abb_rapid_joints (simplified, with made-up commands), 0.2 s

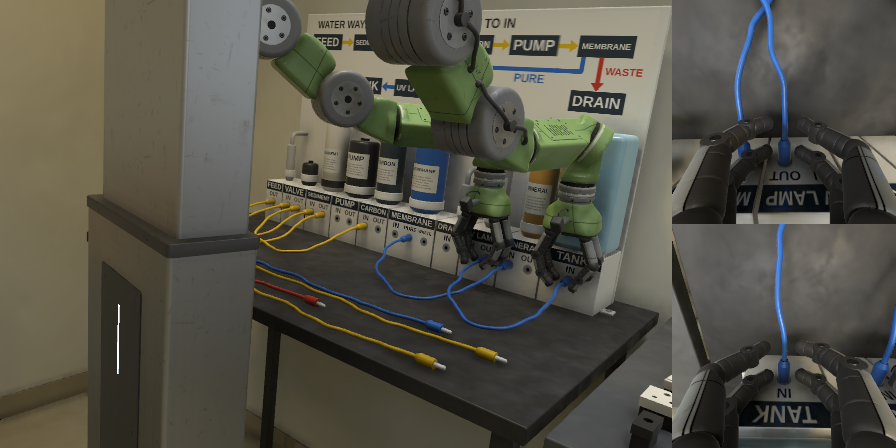R joints -2 7 31 55 34 -104 -69, 569 -176 64, 11 2 -99, -23 97 0, 26, tips 19 -22 146, 18 20 146, -18 20 146, -18 -20 146. L joints -25 16 24 49 145 106 89, 536 -11 60, 4 1 -100, -13 99 0, 26, tips 19 21 146, 18 -20 146, -18 -21 146, -18 21 146. Torso joints 846. Base. Camera -419 -699 351, 63 75 -21, 78 -62 9
T_ROB_R: MoveAbsJ [-1.9,6.7,31.4,54.8,33.9,-104.3,-68.6], v10, fine, tool0;
T_ROB_R: g_MoveTo 26.1;
T_ROB_R: Set_thumb [18.8,-21.9,146.3];
T_ROB_R: Set_index [18.4,20.2,146.0];
T_ROB_R: Set_middle [-18.4,20.3,146.3];
T_ROB_R: Set_ring [-18.4,-20.4,146.3];
T_ROB_L: MoveAbsJ [-25.3,16.5,24.4,49.1,144.8,106.4,88.9], v10, fine, tool0;
T_ROB_L: g_MoveTo 25.5;
T_ROB_L: Set_thumb [18.7,21.5,146.5];
T_ROB_L: Set_index [18.4,-20.1,145.9];
T_ROB_L: Set_middle [-18.4,-20.9,146.1];
T_ROB_L: Set_ring [-18.4,20.6,146.1];
Set_torso [846.3];
Set_base [0.0,0.0,0.0];

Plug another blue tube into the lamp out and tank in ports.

T_ROB_R: MoveAbsJ [-2.0,3.5,35.6,57.6,36.3,-109.4,-65.5], v100, fine, tool0;
T_ROB_R: g_MoveTo 28.7;
T_ROB_R: Set_thumb [18.8,-22.4,146.8];
T_ROB_R: Set_index [18.4,21.9,147.0];
T_ROB_R: Set_middle [-18.4,22.8,147.0];
T_ROB_R: Set_ring [-18.4,-22.6,147.2];
T_ROB_L: MoveAbsJ [-25.6,13.1,28.6,52.2,142.0,111.9,86.6], v100, fine, tool0;
T_ROB_L: g_MoveTo 29.3;
T_ROB_L: Set_thumb [18.7,22.4,146.2];
T_ROB_L: Set_index [18.4,-22.7,146.7];
T_ROB_L: Set_middle [-18.4,-22.7,147.1];
T_ROB_L: Set_ring [-18.4,22.8,146.9];
Set_base [0.1,0.0,0.0];
